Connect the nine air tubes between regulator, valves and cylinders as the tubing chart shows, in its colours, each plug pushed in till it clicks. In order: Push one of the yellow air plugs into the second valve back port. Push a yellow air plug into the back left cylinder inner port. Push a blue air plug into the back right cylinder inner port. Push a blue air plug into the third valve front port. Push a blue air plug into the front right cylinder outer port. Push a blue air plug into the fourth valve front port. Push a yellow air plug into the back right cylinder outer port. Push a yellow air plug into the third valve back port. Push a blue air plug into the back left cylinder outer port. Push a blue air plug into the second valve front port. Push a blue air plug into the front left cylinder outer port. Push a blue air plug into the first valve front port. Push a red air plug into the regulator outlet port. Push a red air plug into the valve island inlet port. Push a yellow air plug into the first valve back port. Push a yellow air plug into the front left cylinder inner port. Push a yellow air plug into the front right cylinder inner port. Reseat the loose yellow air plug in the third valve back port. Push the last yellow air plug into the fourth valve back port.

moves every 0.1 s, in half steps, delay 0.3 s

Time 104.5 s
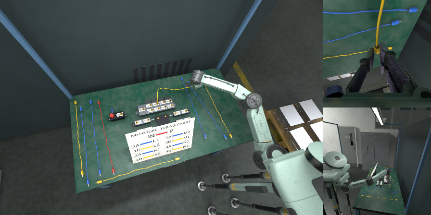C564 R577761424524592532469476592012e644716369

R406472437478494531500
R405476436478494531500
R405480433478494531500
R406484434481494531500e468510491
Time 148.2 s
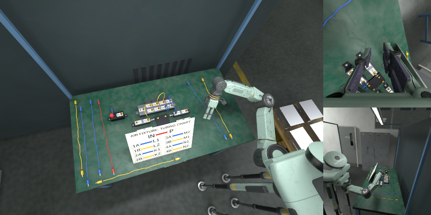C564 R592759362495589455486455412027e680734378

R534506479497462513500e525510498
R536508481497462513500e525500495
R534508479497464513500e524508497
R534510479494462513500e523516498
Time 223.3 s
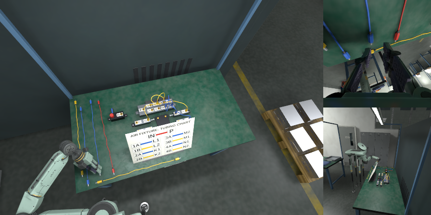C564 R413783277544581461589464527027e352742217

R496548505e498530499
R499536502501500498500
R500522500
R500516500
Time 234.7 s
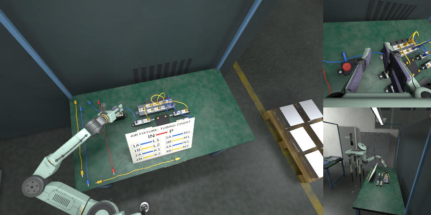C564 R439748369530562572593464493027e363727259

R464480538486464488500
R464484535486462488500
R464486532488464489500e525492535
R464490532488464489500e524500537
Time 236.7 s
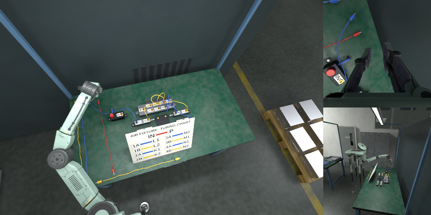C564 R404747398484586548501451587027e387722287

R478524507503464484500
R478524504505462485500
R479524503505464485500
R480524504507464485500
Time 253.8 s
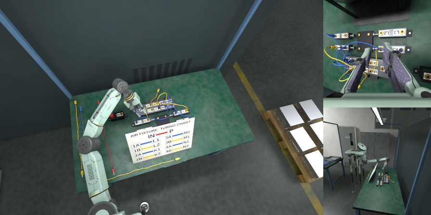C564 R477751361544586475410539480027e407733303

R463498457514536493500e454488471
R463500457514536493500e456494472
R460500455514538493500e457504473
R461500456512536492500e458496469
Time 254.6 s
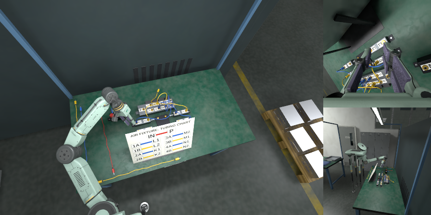C564 R461751343538589473418546536027e388729290

R460502452512536492500e462498462
R460504452512536492500e463498460
R460506452511536491500e463498457
R458506450511536491500e464500456
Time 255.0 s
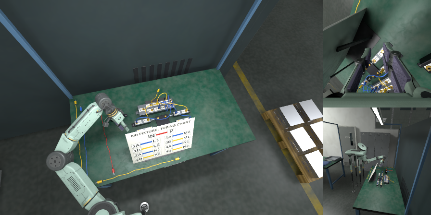C564 R453751332536589471434546559027e379729282

R460506452511536491500e465496451
R458508450511538491500e465504451
R460508452512536489500e467504450
R460510452512536489500e466504444
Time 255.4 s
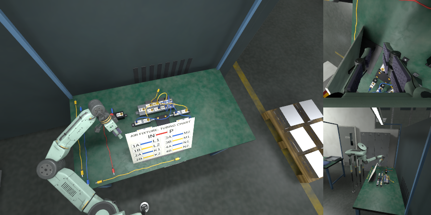C564 R445752324534589470452544576027e373729275

R460508452514536491500e469496441
R461508453512534489500e472500441
R461510450513534488500e473500437
R460512449512536486500e473506434
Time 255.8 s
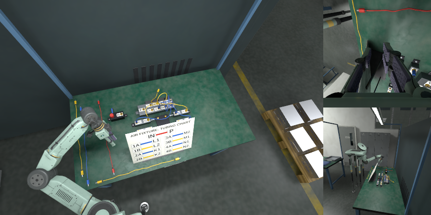C564 R436755312533590470480538591027e364729261

R460512452512536486500e477502435
R463514454512534486500e480508438
R463514454512534484500e481510436
R461514453512534484500e483514435
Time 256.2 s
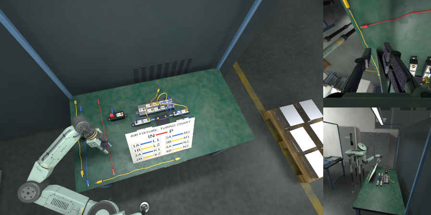C564 R429756303533590471504530595027e359730250

R461516456512534484500e487514439
R464518456510534482500e489518440
R466516457509532481500e492514442
R466518457509532481500e496504441
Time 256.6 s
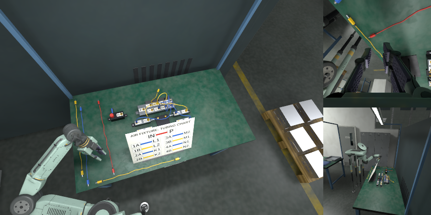C564 R421759293536588470530519593027e355732237

R465520459509534481500e499498441
R466520460509534481500e502494446
R466522460507532480500e505488449
R469524460506532478500e505490454
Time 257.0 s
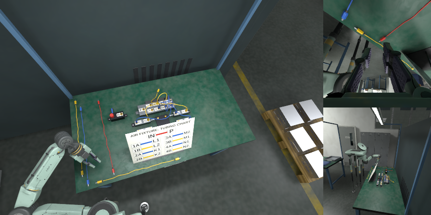C564 R412764283541585467555505583027e354735221

R470526461506534478500e506488460
R472528462506534478500e508484467
R473528464503532479500e508480475
R475532465501532477500e503496484
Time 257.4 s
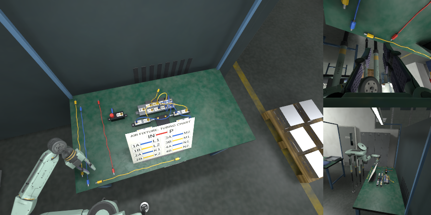C564 R406768276545581462571493570027e354733213

R478536468501532477500e501502493
R481540470500532479500e497512500
R485538474500532482500e495522506
R493532481499526483500e492534509
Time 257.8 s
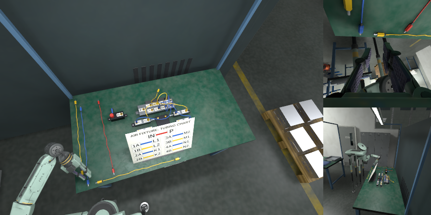C564 R401774268548574453583479551027e356731207

R498526487501520487500e494530510
R498514493500510494500e496518507
R500506497e499506504
R500502500500500500500
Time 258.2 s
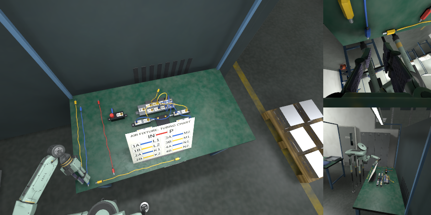C564 R398782262547566442588465531027e354737208

hold
R499504502
R495522503501504498500e501488508
R492544506503508497500e499488513
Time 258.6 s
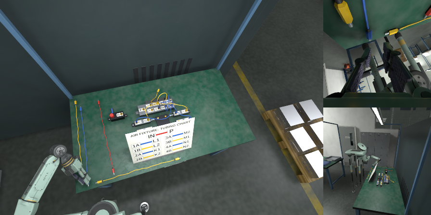C564 R398784261546566441588463528027e354738209

R493546505e498502511
R497536503
R500522500502500501500
R500518500
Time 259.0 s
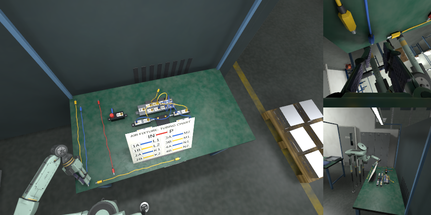C564 R396790262545566440589461525027e354738211

hold
R502510501501500498474
hold
hold
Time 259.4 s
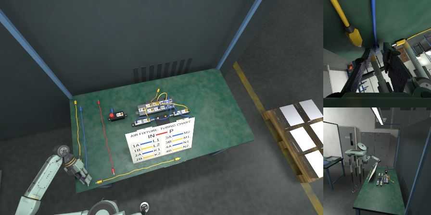C564 R396793262545566439589462525026e353740211

R504508501
hold
hold
hold
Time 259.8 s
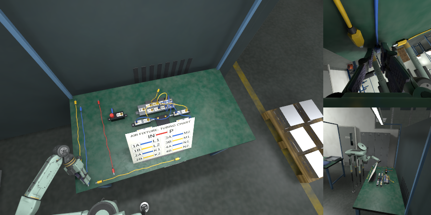C564 R396794262545566439589462525013e353740211

hold
hold
hold
R503494500
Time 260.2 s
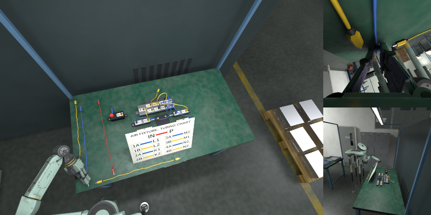C564 R396794262545566440589461524012e353740211

R503482500
R501462498e505470497
R500444500
R500424500
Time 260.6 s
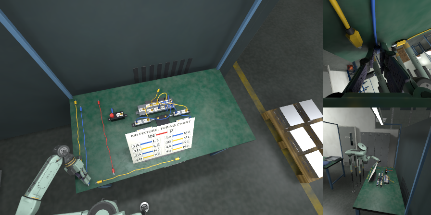C564 R396792262545566440589461524012e354740211

R499414502499498502500e511450494
R499436510501484508500e513448488
R501468520502472513500e513458485
R502484525502464515500
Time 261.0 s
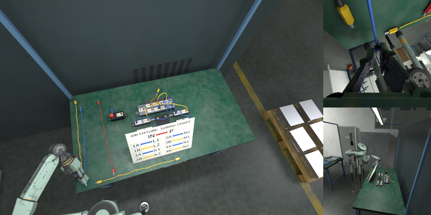C564 R396778262545567441589462525012e355730210

R503486527501462517500
R507486525503462518500
R510486525503464518500e512478484
R512486526500464518500e506490487
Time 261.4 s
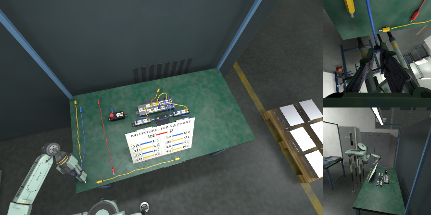C564 R397772267550572452585471544012e358723206

R513486527498462517500e501504490
R515486526498464517500e499506492
R517484526497464519500e500504497
R519484527496464517500e500500500
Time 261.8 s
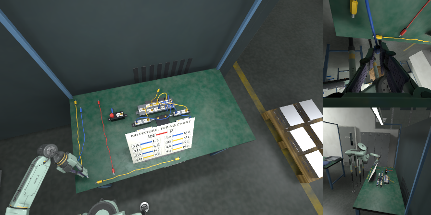C564 R399769272550579466574482565012e360720203

R519486527494464516500e499500504
R519486527494464516500e495506512
R522484527493464518500e493510518
R522484527491464516500e496500520
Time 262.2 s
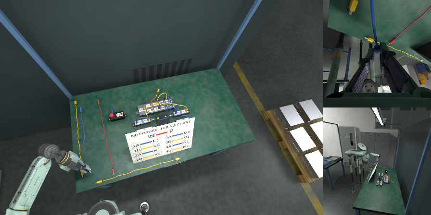C564 R403766278547585476556492583012e360720204

R523486528490464515500e497494524
R522486530490464515500e500488527
R522486530490464515500e498494533
R525484529490464515500e494504540
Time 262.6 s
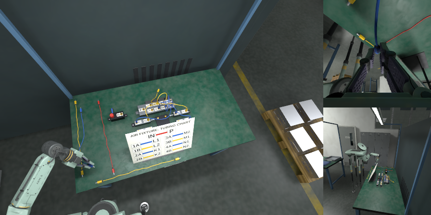C564 R407763284542589482533504594012e359720208

R525486529488464514500e497496543
R525486529487464512500e499494544
R525486529488464511500e499500550
R526486531488464511500e501500551
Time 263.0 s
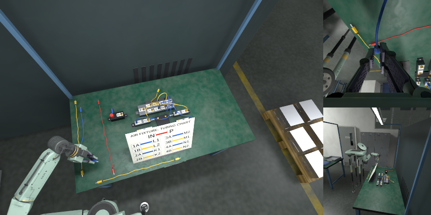C564 R412760290536592485506514599012e358719216

R528486532485464511500e504494554
R528486532485464511500e508488552
R526486531485464508500e508492549
R528486532485462508500e509494550
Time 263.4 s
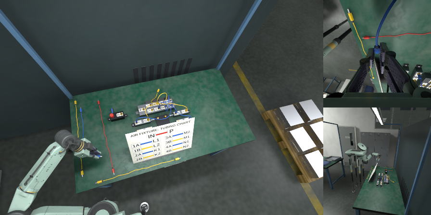C564 R418757296533593485479523595012e358718227

R529486533485462508500e509498553
R531486535485462508500e512496553
R531486535486464507500e512498553
R531488532486464507500e513500549
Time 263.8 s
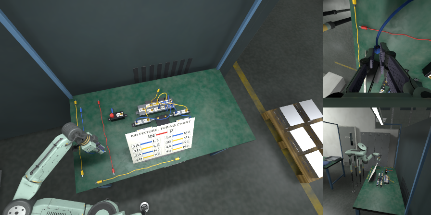C564 R424754303531594483453531583012e360717237

R532488533485462505500e514504552
R532488533485462505500e516504551
R534488535485464505500e516504548
R535490533485464505500e520502550
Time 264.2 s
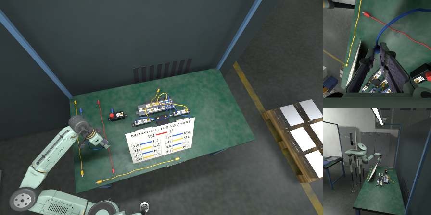C564 R430751310531593481432536564012e363717248

R536490534485462505500e523494544
R536490534485462505500e522502545
R536490534485464505500e523500544
R536492534485464505500e526498544
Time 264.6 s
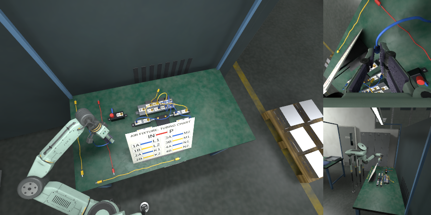C564 R436749316533592479418539542012e366717256

R538494536485462505500e527504545
R539496534485462505500e527502542
R539498534483464507500e529506543
R541498533482464506500e530508545
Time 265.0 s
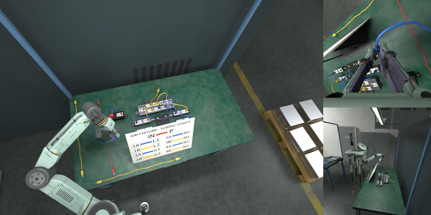C564 R444747324535591477409538515012e372716266

R541502533482464506500e531506540
R539506531482466503500e529504536
R539508531480466504500e528518541
R539514531479466503500
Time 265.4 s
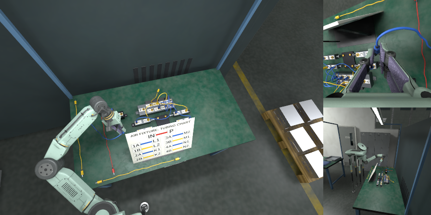C564 R453747332537589475407533482012e379718277

R538518530479466503500
R535522527480466501500
R533528523480466501500
R530536521477466499500
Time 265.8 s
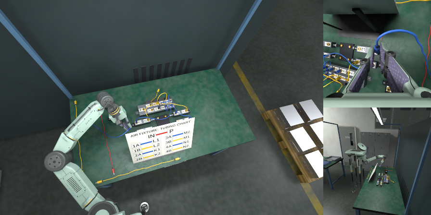C564 R462750338542586470414526455012e386721285

R527540518477466499500e502534515
R519546514479466497500e494548513
R513546509479468497500
R506530505487480497500
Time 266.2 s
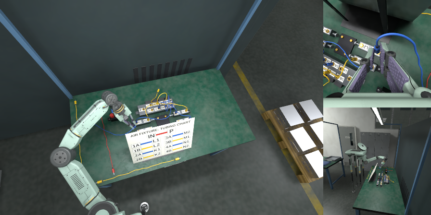C564 R468756343549581468428517432012e388725289

R502510501496492499500
hold
hold
hold
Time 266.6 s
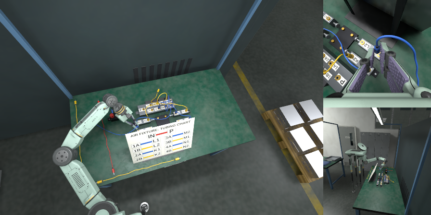C564 R470763344555577468440510421012e386731290

R503520500490488496500
R503540500481476494500
R500544500481474494500
R498534499487480497500
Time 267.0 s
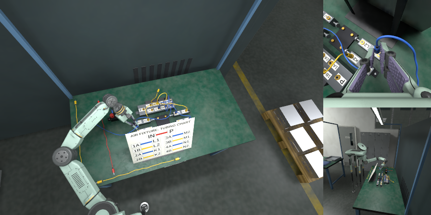C564 R470764344556576468442509419012e386732289

R501516498494488498500
hold
hold
hold
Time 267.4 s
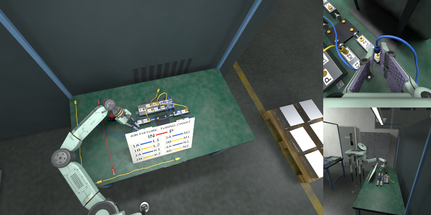C564 R470771344563571469455502411012e382737287

R500522497498500499500
R501542496e494516498
R501542496
R500526497
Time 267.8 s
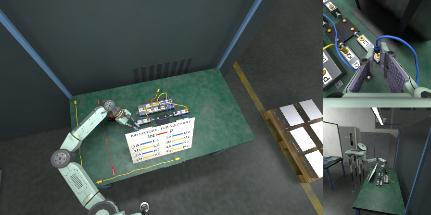C564 R470772343564571470455502411012e382738287

R500520500
R499518502
R500516500
R500516500
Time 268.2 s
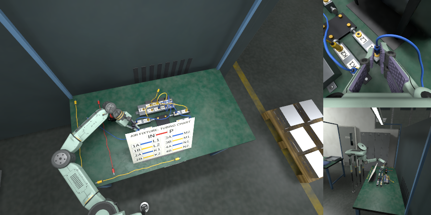C564 R470779343564570469455501411012e381741287

R500514500499500502500
hold
hold
R500512500
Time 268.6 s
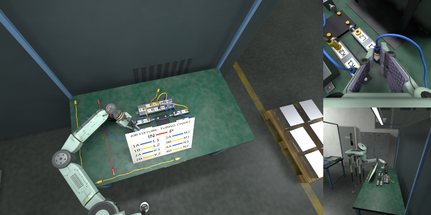C564 R470781343564570469455502411012e381743287

R500518500
R500524500
R500528500
hold
R500520500
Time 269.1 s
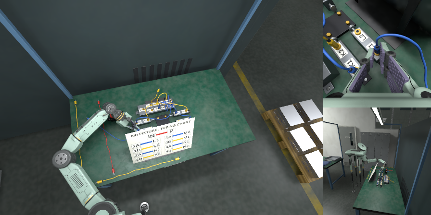C564 R470782343565569469455501410012e381744287

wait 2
R500514500
R500506500
R500500500
R500496500
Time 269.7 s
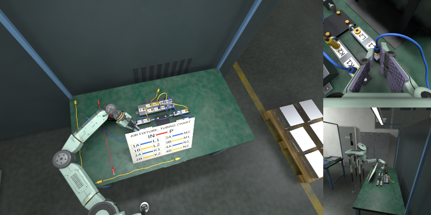C564 R470783343565569469455502410012e380745287

hold
hold
R498496499500500500512
hold
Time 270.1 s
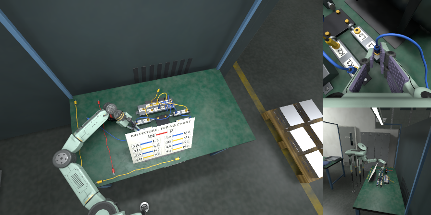C564 R470783343564570469455501411012e381744287

hold
hold
hold
hold
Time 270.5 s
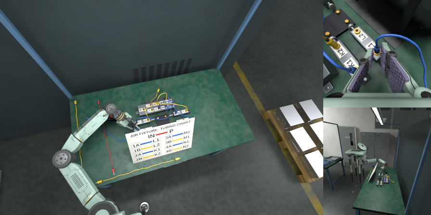C564 R470782343564570469455501410023e381743287

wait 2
R492490506
R481476510500500500503
R468454515e501476498
R464438517502500501500e503464497
R468422515512500511500e504438490
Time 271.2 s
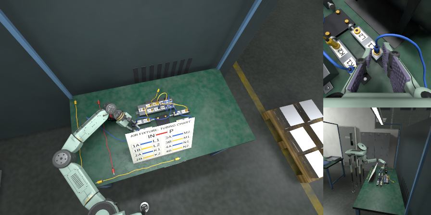C564 R469781344564570469455501411024e381743287

R474420509521500521500e504422483
R461428508525500527500e501420474
R441442513526500528500e494442471
R426464515525500529500e488468474
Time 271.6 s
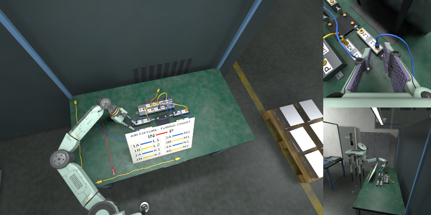C564 R462767347560575473455504411027e381731285

R420480518525498529500
R418490518523498531500
R417498516521498531500e487478473
R417506516518498534500e489490480
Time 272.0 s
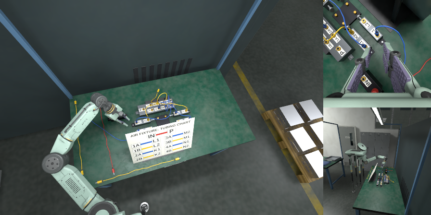C564 R452757349546588486454510412027e380723281

R419512517515496534500
R425516517514496536500
R425518517513498537500e496488489
R429520515507500538500e499502502
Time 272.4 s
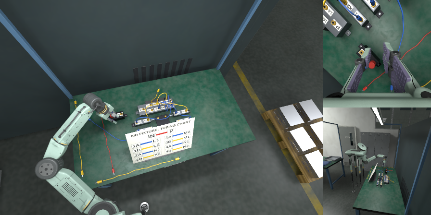C564 R434756353525597502453513413027e377719275

R430526516506498539500
R433526516504498538500
R437526514504500538500
R440528514501502538500
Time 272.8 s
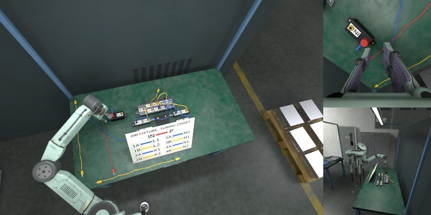C564 R417760356496599510451507413027e376717273

R442530515500504540500
R444532515497506540500e511508518
R448532514498506538500e507518519
R451536513497506537500
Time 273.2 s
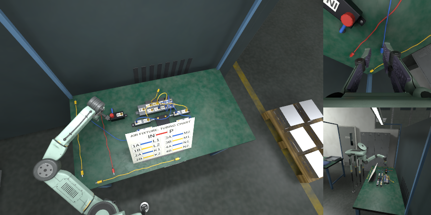C564 R403766360469594512451495413027e378715274

R451538513496506539500
R455542512496508539500
R463544513495510536500
R474540509496510529500
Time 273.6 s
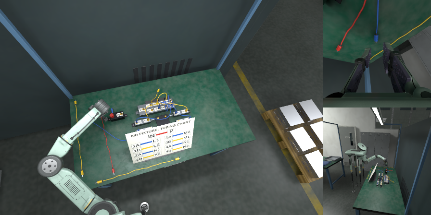C564 R392773363445583512450480416027e380718278

R488532505497508521500
R494520500498504511500
R500508500
hold
